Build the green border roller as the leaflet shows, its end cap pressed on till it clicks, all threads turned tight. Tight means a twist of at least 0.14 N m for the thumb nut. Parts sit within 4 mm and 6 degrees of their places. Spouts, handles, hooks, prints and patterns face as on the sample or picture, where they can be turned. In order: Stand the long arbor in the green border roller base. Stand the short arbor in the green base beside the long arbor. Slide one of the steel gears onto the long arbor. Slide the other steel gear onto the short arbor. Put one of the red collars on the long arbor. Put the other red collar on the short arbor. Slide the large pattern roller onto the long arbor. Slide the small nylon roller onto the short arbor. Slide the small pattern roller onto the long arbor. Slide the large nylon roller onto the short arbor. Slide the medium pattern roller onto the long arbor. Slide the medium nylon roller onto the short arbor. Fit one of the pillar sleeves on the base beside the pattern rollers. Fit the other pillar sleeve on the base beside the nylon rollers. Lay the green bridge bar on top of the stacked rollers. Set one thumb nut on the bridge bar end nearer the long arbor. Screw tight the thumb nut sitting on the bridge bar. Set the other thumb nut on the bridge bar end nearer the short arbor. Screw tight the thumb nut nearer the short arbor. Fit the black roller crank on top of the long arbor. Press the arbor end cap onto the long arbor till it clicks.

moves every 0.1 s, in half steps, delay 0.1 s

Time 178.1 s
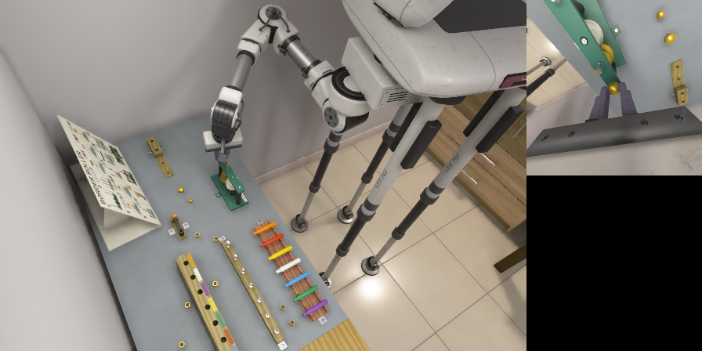C554 R489740435496599516404500473019e522664509

hold
R500504500500500500510
R500504500500500500507
hold
hold
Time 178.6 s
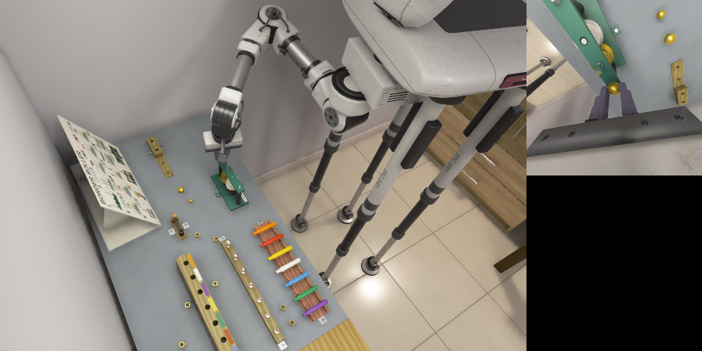C554 R490740435496599516404500473027e522664509

hold
hold
R500500500498500499500
R500500500494500499500
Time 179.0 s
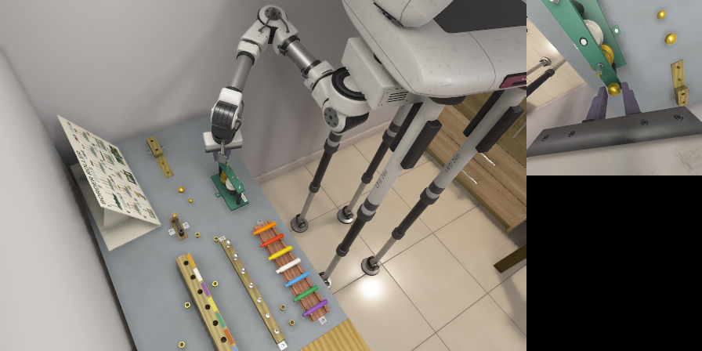C554 R490741435496599516404500473026e521664509

R500498500488500497500
R499498497481500493500
R499498497481500493500
R498498499486500496500
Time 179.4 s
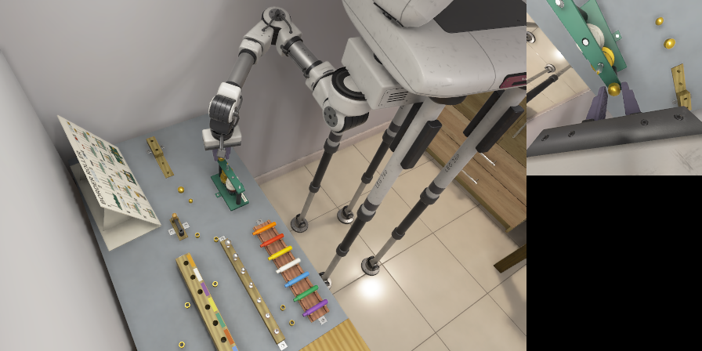C554 R489740434499600505404501473026e525667513

R501500498490480497500
R500502500497442498500
R500500500500416500500
R500500500499408502500
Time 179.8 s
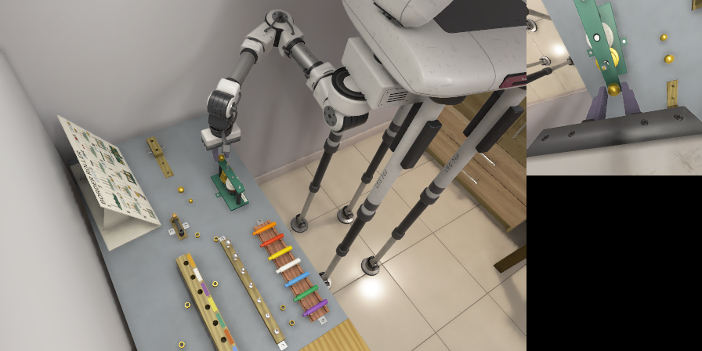C554 R489740434501600500420501440026e528671515

R500500500500408500500
R500500500500408500500
R500500500500408500500
R500500500500408500500
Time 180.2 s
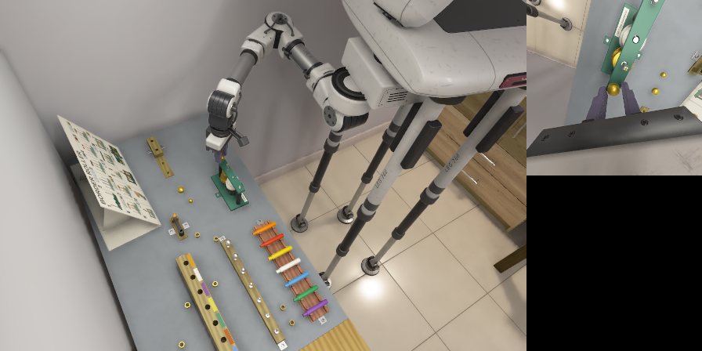C554 R489740434500600500477500403026e528673516

R500500500500408500500e499516502
R500500500500406500500
R500500500500406500500
R500500500500408500500
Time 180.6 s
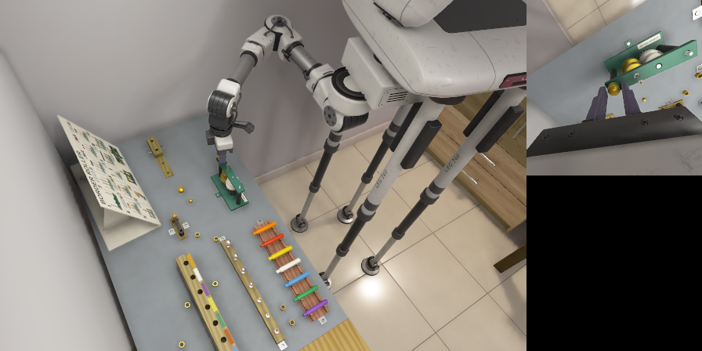C554 R489740434501600499546499411026e528676516

R500500500500430500500
R500500500500466500500
hold
hold
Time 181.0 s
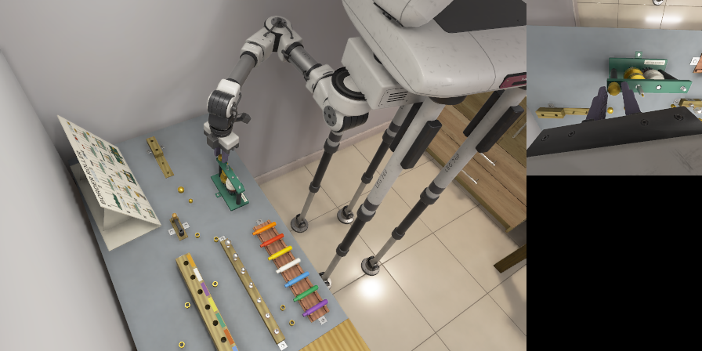C554 R489740434501600499572499430026e528677516

R500500500500500500474
hold
hold
hold
hold
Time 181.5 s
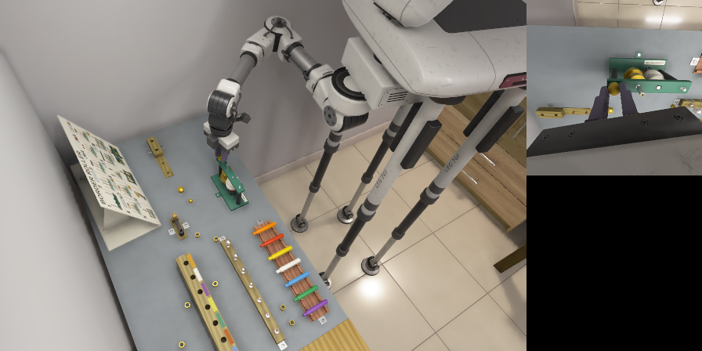C554 R489740434501600499572499430020e528677516

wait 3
R500500500500544500500
R500500500500590500500
R500500500500606500500
R500500500500606500500
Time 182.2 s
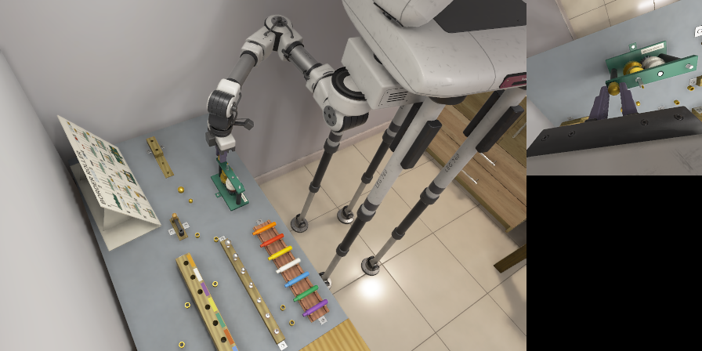C554 R489740434501600499536499407020e528675516

R501500498500608500500e498496496
R501500498500608500500
R501500498500606500500
R501500498500606500500
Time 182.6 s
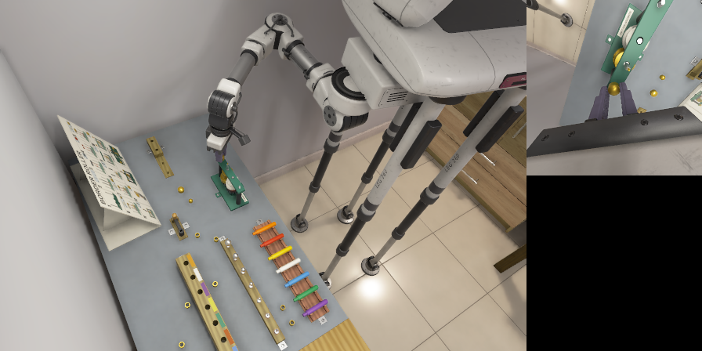C554 R489740435500600500449500414020e528673516

R501500498500608500500
R501500498500608500500
R499500497498606499500
R499500497498606499500
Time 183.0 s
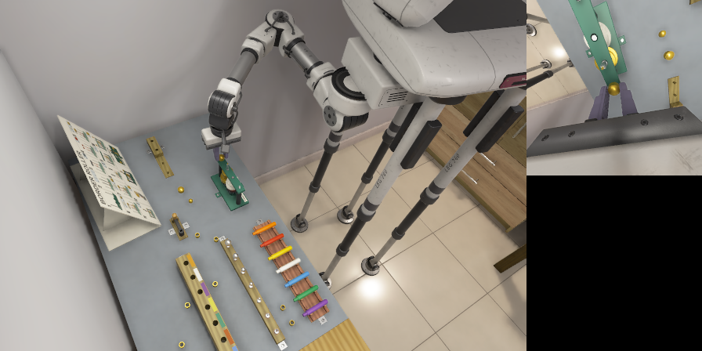C554 R489740435500600500405500468020e528671516

R499500497500608500500
R499500497500608500500
R499500497498606499500
R499500497498606499500
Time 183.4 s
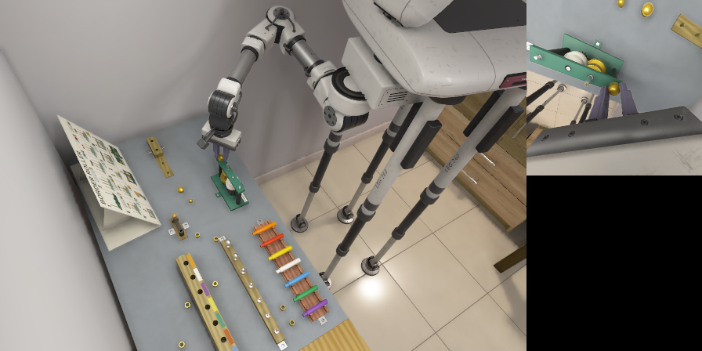C554 R490740435501600500416500555020e528666515

R498500496500608500500
R498500496500608500500e498490496
R497500498499606502500
R497500498499606502500
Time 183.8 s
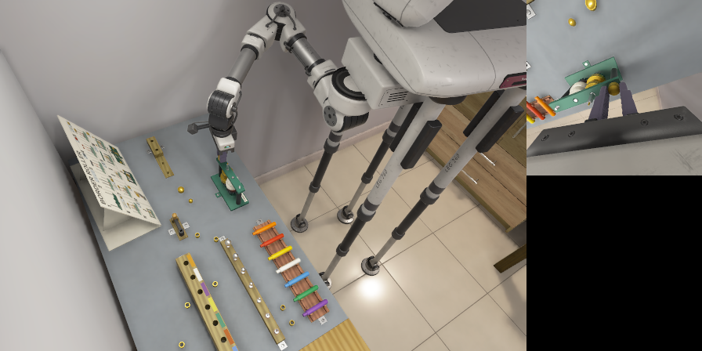C554 R490740435501600500472500596020e528664514

R497500498500608500500
R497500498500608500500
R498500499499608502500
R498500499499606502500
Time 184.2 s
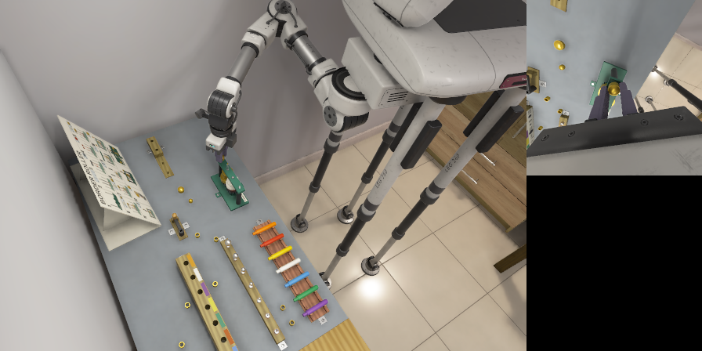C554 R490740434501600500550500587020e529660513

R498500499500606500500
R497500501500608500500
R497500501500608500500e500490496
R497500501500600500500e498516503
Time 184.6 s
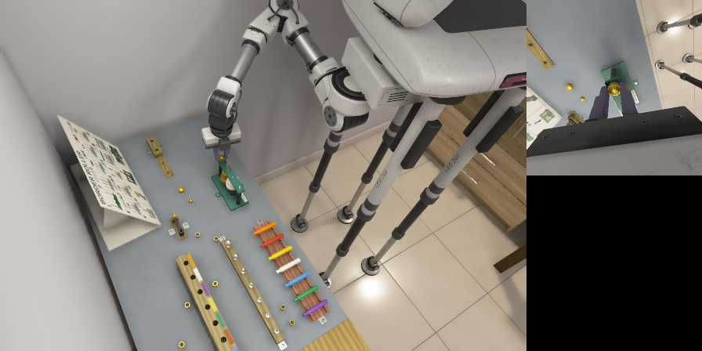C554 R490740434501600499597499524020e529655511

R498500499500562500500e498522508
R498500499500522500500
hold
R497500501500500500500
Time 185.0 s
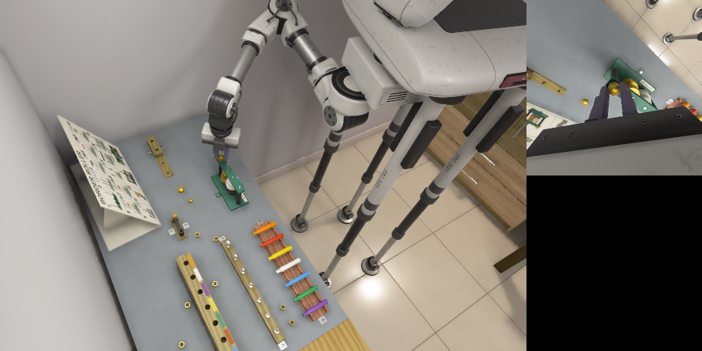C554 R490740434501600499599499486020e529657512

R499500502500500500510
R499500502500500500506
hold
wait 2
R500500500
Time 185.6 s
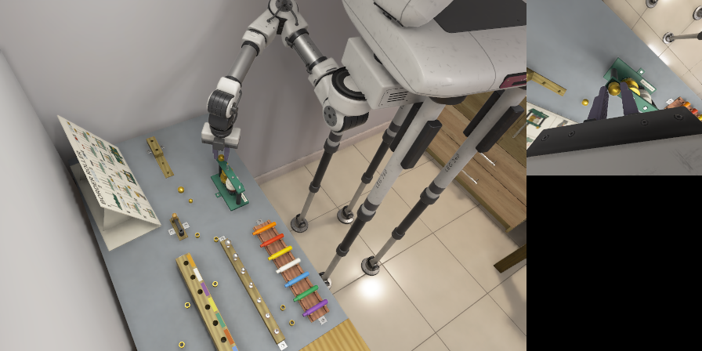C554 R489740434501600499599499486026e529657512

R501500498500492500500
R500500500500452500500
R500500500500412500500
R500500500500394500500
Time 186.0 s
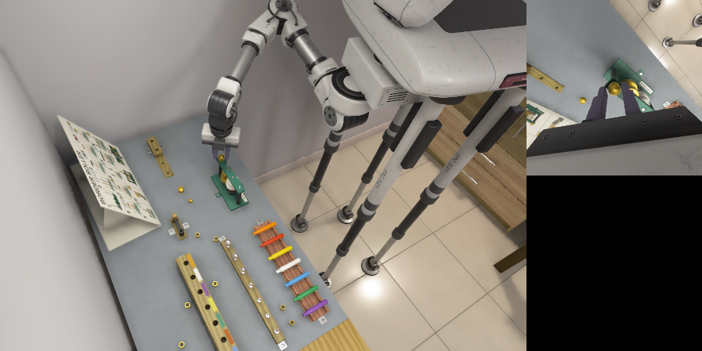C554 R489740434501600499600499501026e529658513

R500500500500390500500e497526505
R500500500500388500500
R500500500499388502500
R500500500499390502500
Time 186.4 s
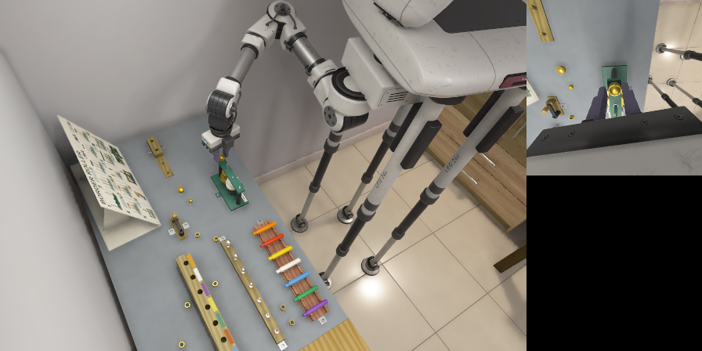C554 R489740434501600500560500580026e529664514

R500500500500390500500
R500500500500390500500
R500500500500390500500
R500500500500388500500e498522503
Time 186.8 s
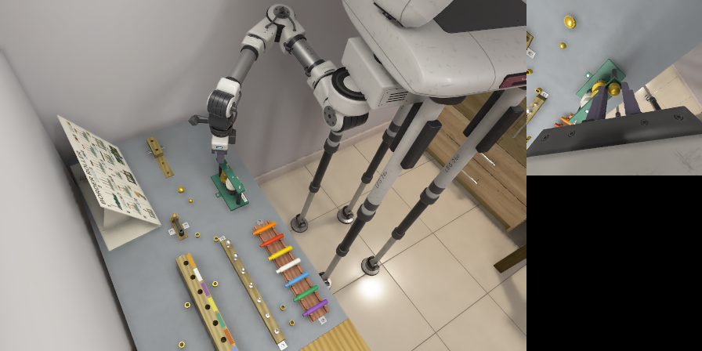C554 R489740434501600499491501600026e529666515

R500500500500388500500
R500500500500390500500
R500500500500390500500
R500500500500388500500
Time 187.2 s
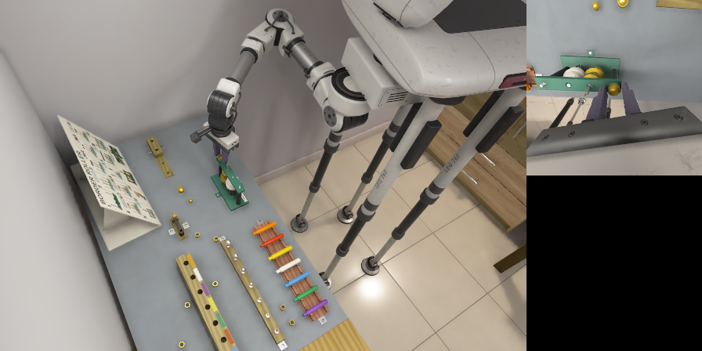C554 R489740434501600500414501552026e528671515

R500500500499388502500
R500500500499390502500
R500500500500390500500
R500500500501390498500
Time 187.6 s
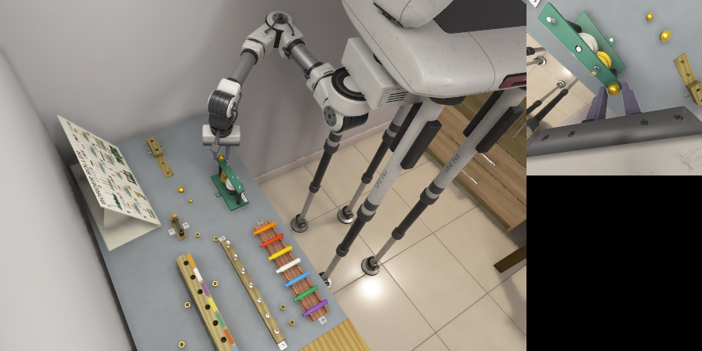C554 R489740434500600499402500481026e528673516

R500500500500390500500e499518502
R500500500500390500500
R500502500500388500500
R500502500500388500500
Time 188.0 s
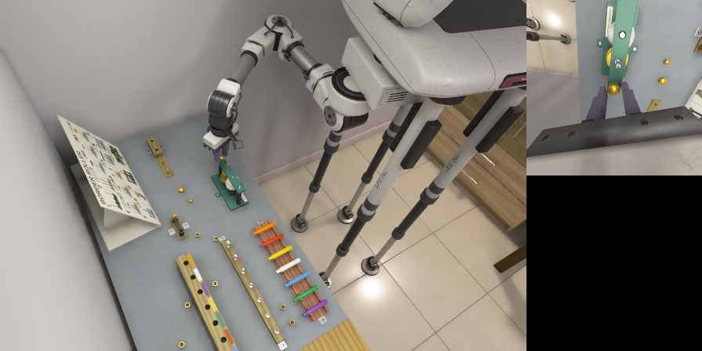C554 R489740434500600500447500415026e528676516

R500500500500390500500
R500500500500390500500
R500500500500390500500
R500500500500390500500e498512499
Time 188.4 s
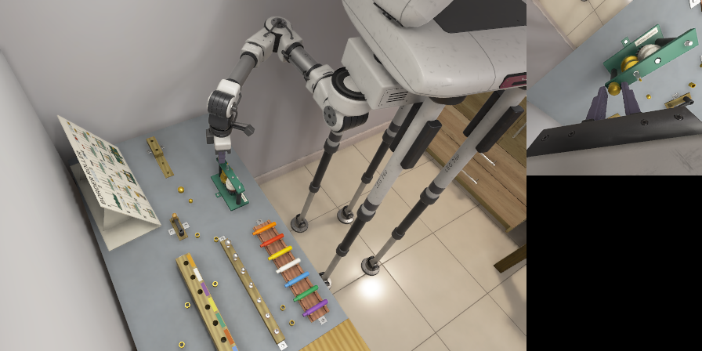C554 R489740434501600500528499404026e528677516

R500500500500396500500
R500500500500434500500
hold
hold
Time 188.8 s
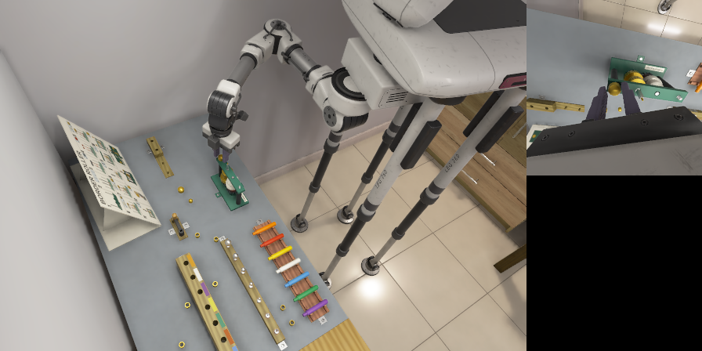C554 R489740434501600500583499444026e528679517

R500500500500500500474
hold
hold
hold
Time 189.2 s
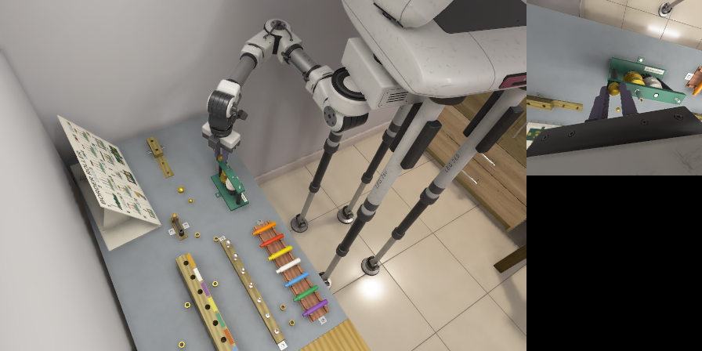C554 R489740434501600500584499445020e528679517

R498500499500508500500
R498500499500546500500
R498500499500588500500
R500500500500608500500
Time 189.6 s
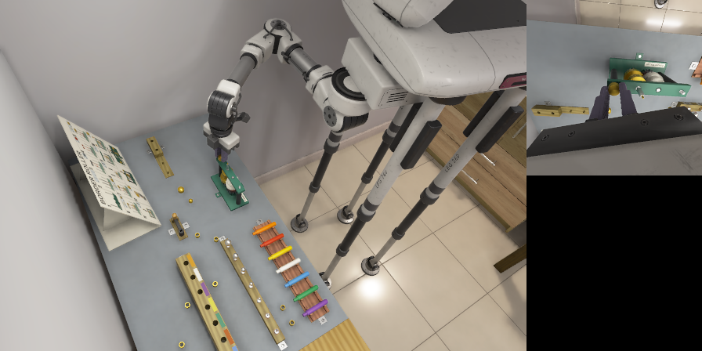C554 R489740434501600500561499421019e528678516

R500500500500612500500e502494501
R498500499500612500500
R498500499500612500500
R498500499500612500500
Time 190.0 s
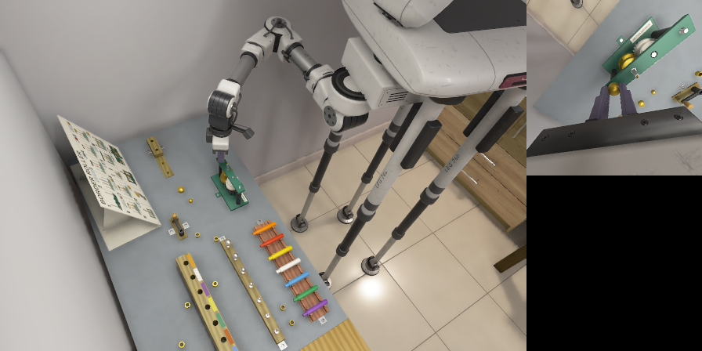C554 R489740434501600500492500400019e528677516

R498500499500612500500
R498500499500610500500
R498500499500610500500e500494500
R498500499500612500500
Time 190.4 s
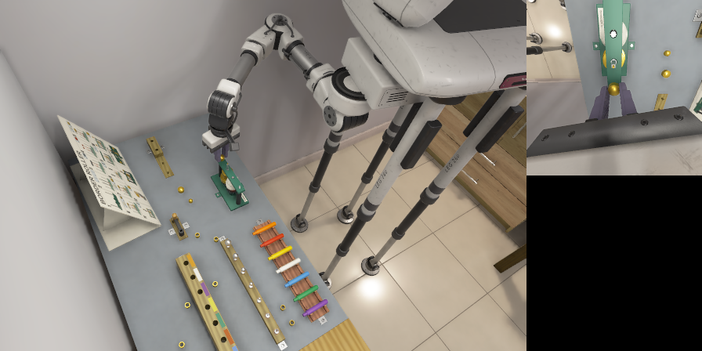C554 R489740435501600500421500439019e528674516

R498500499500612500500
R498500499500612500500
R498500499500610500500
R498500499500610500500
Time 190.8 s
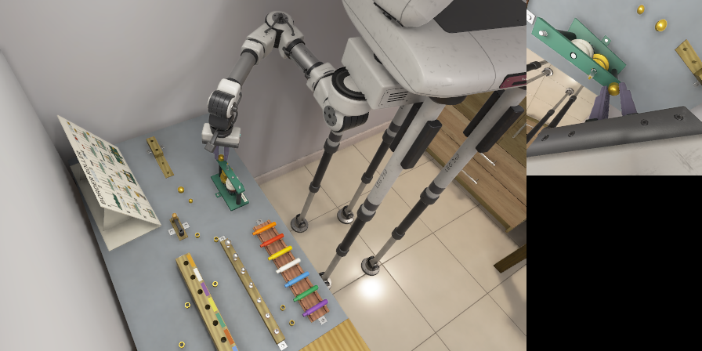C554 R490740435500600500404500528019e528671516

R498500499500612500500
R498500499500612500500
R498500499500612500500e498494496
R498500499500612500500
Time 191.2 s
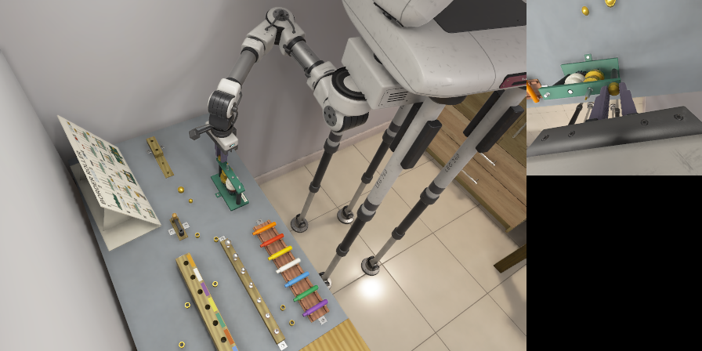C554 R490740434500600500457500590019e528669515

R498500499500610500500
R498500499500610500500
R498500499500612500500
R498500499500612500500
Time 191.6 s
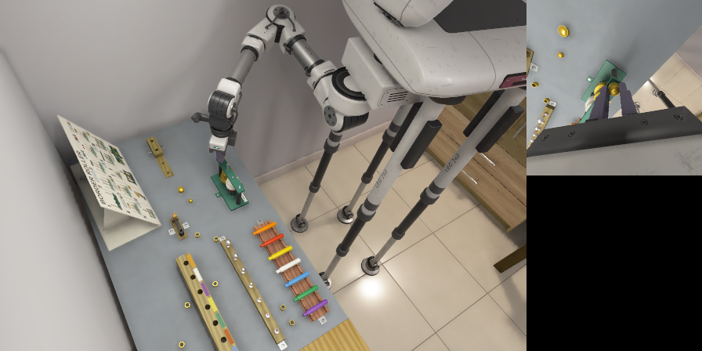C554 R490740434501600500528500596019e528666515

R498500499500612500500
R498500499500610500500
R498500499500610500500
R498500499500612500500
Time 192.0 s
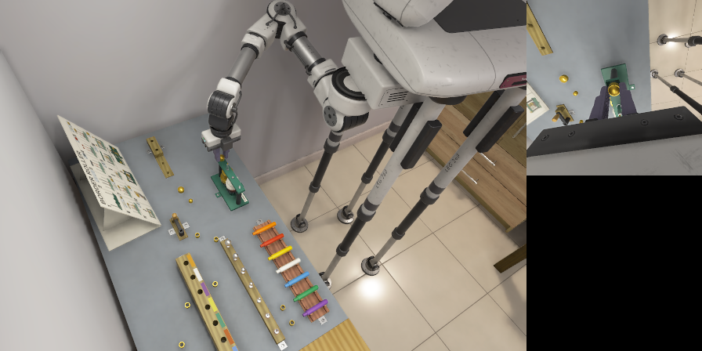C554 R490741434501600500594499534019e528661513

R498500499500604500500
R498500499500564500500
R498500499500524500500
hold
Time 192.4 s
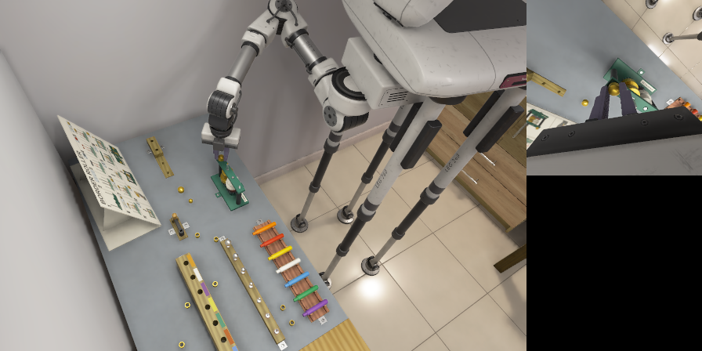C554 R490741434501600500599499484019e529658512

hold
R498500499500498500510
R498500499500498500508
hold
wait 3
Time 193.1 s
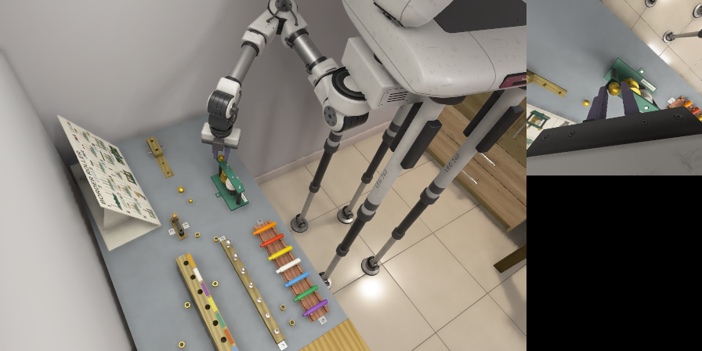C554 R489741434501600500599499484027e529657512

R502500501500492500500e501508503
R502500501500454500500e502516508
R500500500500412500500
R500500500500392500500
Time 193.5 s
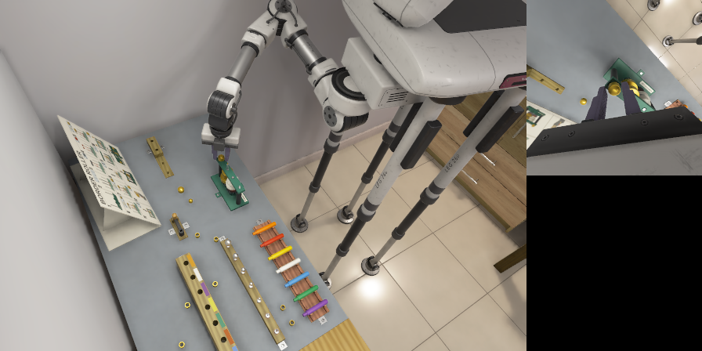C554 R489741434501600500600499508027e529660513

R500500500500388500500
R500500500500388500500
R500500500500390500500
R500500500500390500500e499524506
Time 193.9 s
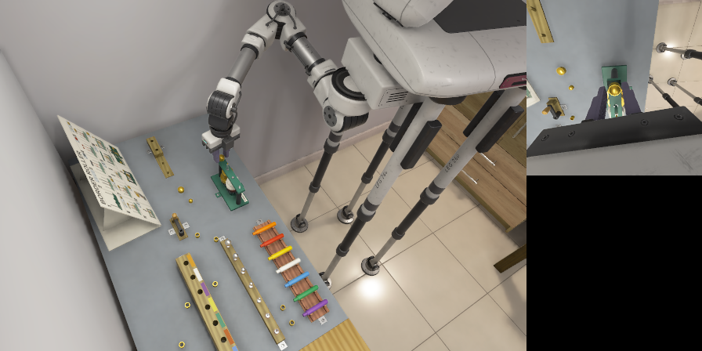C554 R489740434501600500569500572027e528663514

R500500500500388500500
R500500500500388500500
R500500500500390500500
R500500500500390500500
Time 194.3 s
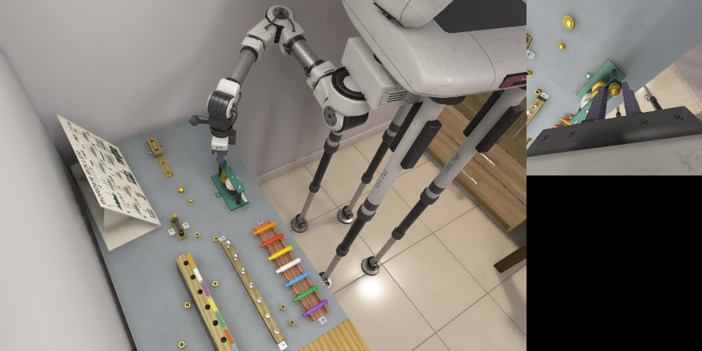C554 R489740434501600500482500598027e528668515

R500500500498388499500
R500500500498388499500
R500500500499390502500
R500500500499388502500e501520503
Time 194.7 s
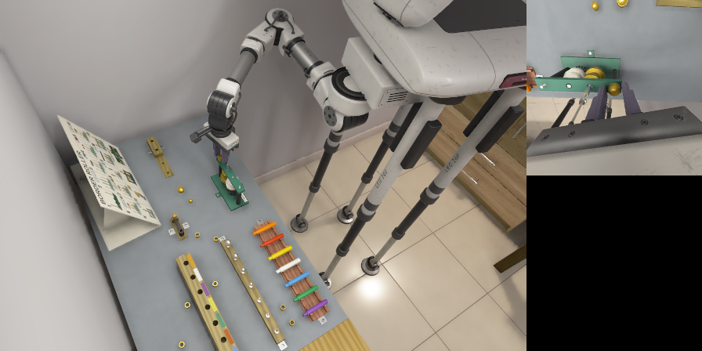C554 R489740434501600500421501561027e528670515

R500500500500388500500
R500500500500390500500
R500500500500390500500
R500500500500388500500
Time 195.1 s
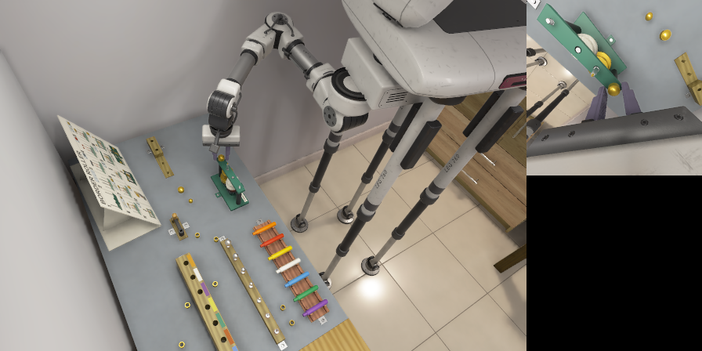C554 R489740434500600499402500483027e528673516

R500500500500388500500
R500500500500388500500
R500500500500388500500
R500500500500390500500
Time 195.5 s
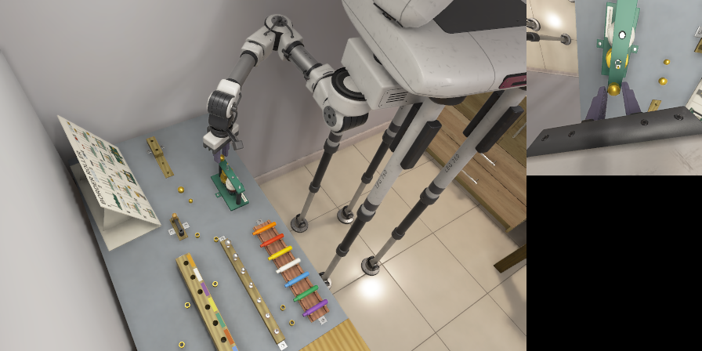C554 R489740434501600499447500415027e528675516

R500500500500390500500e499516502
R500500500500388500500
R500502500500388500500
R500500500500390500500
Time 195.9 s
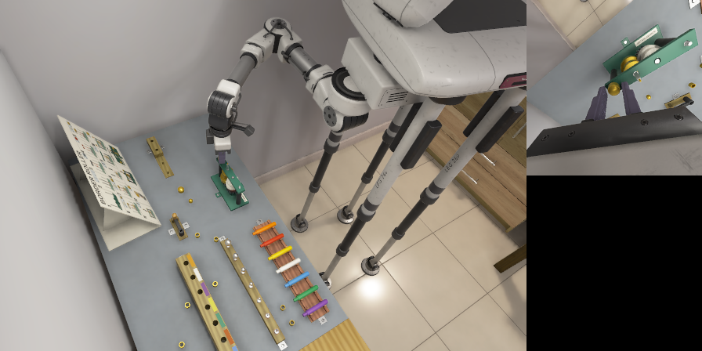C554 R489740434501600500528499404027e528678516

R500500500500396500500
R500500500500434500500
hold
hold
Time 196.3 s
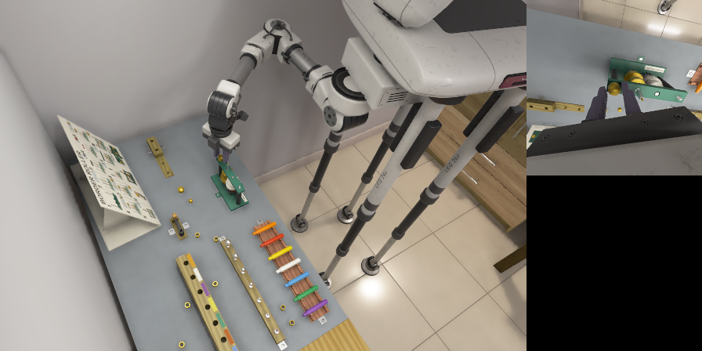C554 R489741434501600500583499444027e528679516

R500500500500500500473
hold
hold
hold
hold
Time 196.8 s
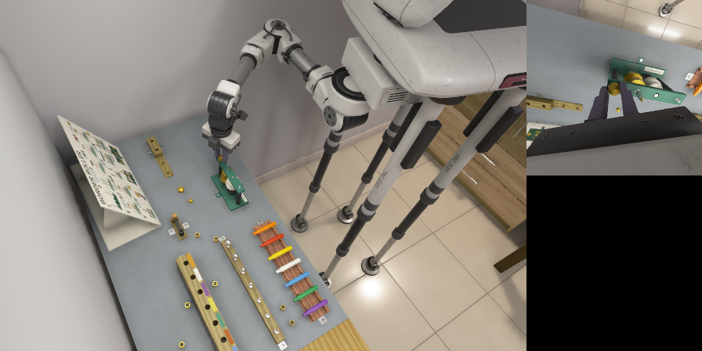C554 R489740434501600500584499445021e528679516

hold
R500500500500508500500
R500500500500546500500
R500500500500588500500
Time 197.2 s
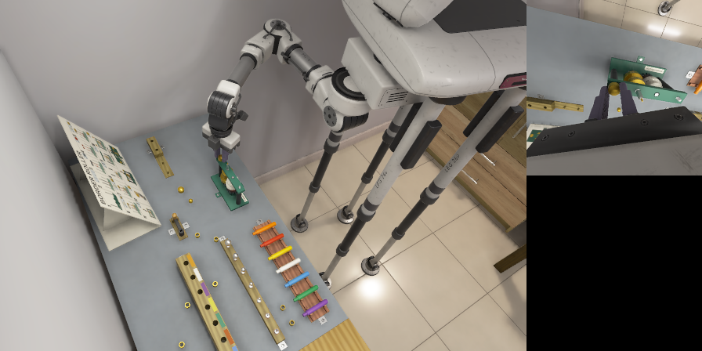C554 R489740434501600500580499440020e528679516

R500500500500608500500e502496501
R500500500500610500500
R500500500500610500500
R500500500500612500500
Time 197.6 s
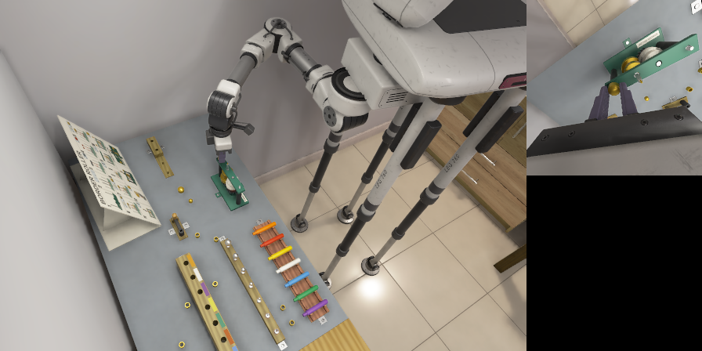C554 R489741434501600499513499401020e528678516

R500500500500612500500
R500500500500610500500e499492497
R500500500500610500500
R498500499501612498500
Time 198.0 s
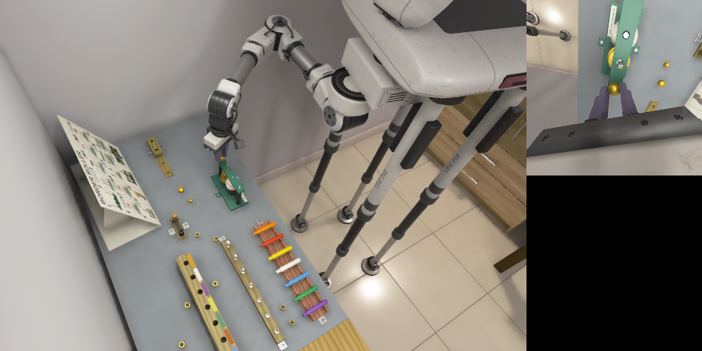C554 R489741435500600499435500424020e528675516

R499500497501612498500
R499500497500612500500e498496499
R499500497500610500500
R498500499500610500500
